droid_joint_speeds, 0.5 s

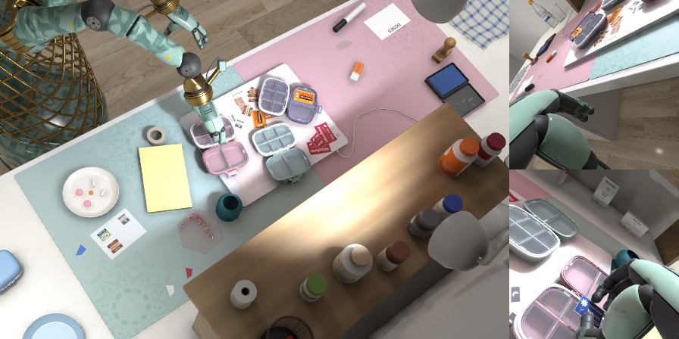R joints 130 -2 -15 61 -15 -39 64, 559 -283 50, 15 10 -98, 56 -83 0, 9, tips 14 24 91, 15 53 92, 5 37 60. L joints 130 2 58 98 89 59 -85, 428 -19 23, 0 0 -100, -100 0 0, 81, tips 13 10 103, 18 -89 104, 3 -89 105. Torso joints 448. Camera 534 -1010 1363, 9 44 -89, 97 15 17

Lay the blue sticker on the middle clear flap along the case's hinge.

[-0.02, -0.02, 0.00, -0.02, 0.01, -0.01, 0.02, 0.91, 0.000, 0.000, 0.000, 0.000, 0.000, 0.000, 0.000, 0.000, 0.000, 0.00, 0.00, 0.00, 0.00, 0.00, 0.00, 0.00, 0.00, 0.000, 0.000, 0.000, 0.000, 0.000, 0.000, 0.000, 0.000, 0.000, 0.000]
